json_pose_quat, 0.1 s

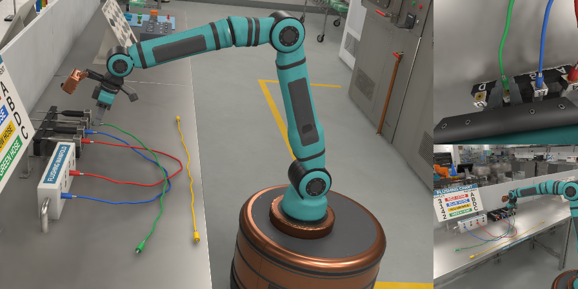R 844 -178 60, 29 -10 -95, 33 95 0, 13. Camera 1182 1434 785, -40 -81 -43, -91 39 10
{"arm": {"position": [0.844, -0.178, 0.060], "rotation": [0.153, 0.163, 0.974, -0.024], "gripper": 0.013}}

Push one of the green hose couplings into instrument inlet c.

{"arm": {"position": [0.852, -0.181, 0.060], "rotation": [0.157, 0.163, 0.974, -0.025], "gripper": 0.000}}
